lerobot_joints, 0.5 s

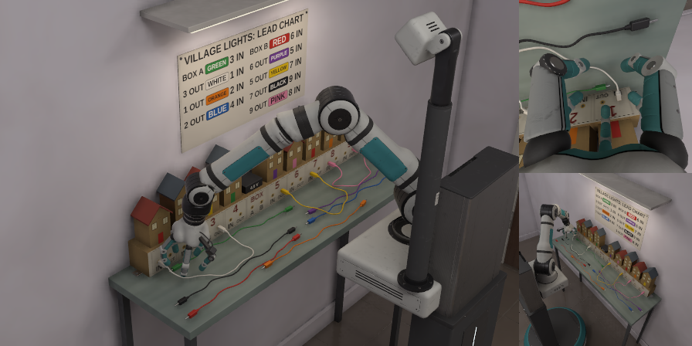R joints -46 36 92 -10 42 28, 515 436 934, 21 5 -98, 89 41 21, 82, tips 0 -50 146, 46 -15 147, 29 40 147, -28 39 147, -46 -15 146. Torso joints 667. Base. Camera -800 1597 2229, 58 -64 -50, -74 -67 1
{"j1.pos": -46.3, "j2.pos": 35.6, "j3.pos": 92.1, "j4.pos": -9.7, "j5.pos": 42.0, "j6.pos": 28.1, "grip.pos": 52, "thumb_x.pos": 0.0, "thumb_y.pos": -49.6, "thumb_z.pos": 146.5, "index_x.pos": 46.3, "index_y.pos": -14.8, "index_z.pos": 146.6, "middle_x.pos": 28.6, "middle_y.pos": 39.5, "middle_z.pos": 146.9, "ring_x.pos": -28.5, "ring_y.pos": 39.5, "ring_z.pos": 146.8, "little_x.pos": -46.3, "little_y.pos": -15.1, "little_z.pos": 146.5, "t1.pos": 666.5, "forward.pos": 0.0, "left.pos": 0.0, "turn_left.pos": 0.0}

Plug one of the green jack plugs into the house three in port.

{"j1.pos": -40.1, "j2.pos": 38.6, "j3.pos": 87.1, "j4.pos": 1.0, "j5.pos": 55.7, "j6.pos": -17.7, "grip.pos": 78, "thumb_x.pos": 0.0, "thumb_y.pos": -71.0, "thumb_z.pos": 146.6, "index_x.pos": 68.0, "index_y.pos": -22.0, "index_z.pos": 146.8, "middle_x.pos": 41.8, "middle_y.pos": 57.3, "middle_z.pos": 147.0, "ring_x.pos": -41.7, "ring_y.pos": 57.3, "ring_z.pos": 147.0, "little_x.pos": -67.9, "little_y.pos": -21.6, "little_z.pos": 146.7, "t1.pos": 666.5, "forward.pos": 0.1, "left.pos": 0.0, "turn_left.pos": 0.0}
